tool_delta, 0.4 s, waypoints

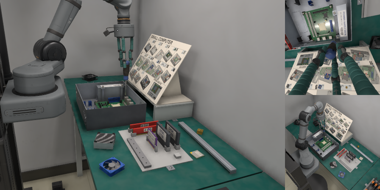R -72 282 1185, 7 99 -10, -81 12 58, 35. Base. Camera 491, 2 35 94, 100 -5 0

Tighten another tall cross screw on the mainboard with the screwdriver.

R499498502496512606465 B500499500
